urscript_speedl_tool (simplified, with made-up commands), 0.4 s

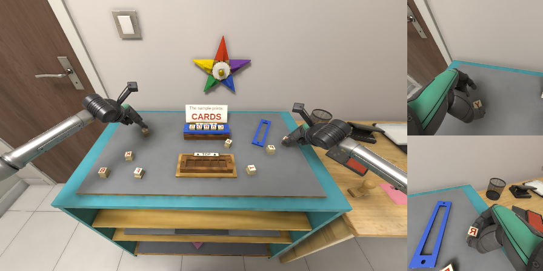R 327 437 439, -32 88 34, 73 0 69, 10, tips 16 30 124, 16 66 125, 6 43 74, -10 40 66, -22 39 60. L -251 398 501, 39 88 28, 58 0 -81, 28, tips 15 -17 124, 16 -77 125, 6 -44 74, -10 -40 66, -22 -39 60. Base. Head 1 36. Camera 473, 0 69 73, 100 0 0

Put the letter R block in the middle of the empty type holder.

right: speedl(in_tool([0.003, -0.001, -0.004, 0.00, 0.00, 0.00]), a=5)
right: rq_move(255)
right: set_thumb([0.001, 0.026, -0.008])
right: set_index([0.004, -0.026, -0.008])
right: set_middle([0.000, 0.000, -0.007])
right: set_ring([0.000, 0.000, -0.006])
right: set_little([0.002, -0.001, -0.004])
left: speedl(in_tool([0.000, 0.000, 0.000, 0.00, 0.00, 0.00]), a=5)
left: rq_move(181)
left: set_thumb([0.000, 0.000, 0.000])
left: set_index([0.000, 0.000, 0.000])
left: set_middle([0.000, 0.000, 0.000])
left: set_ring([0.000, 0.000, 0.000])
left: set_little([0.000, 0.000, 0.000])
set_base([0.000, 0.000, 0.000])
set_head([0.00, 0.00])
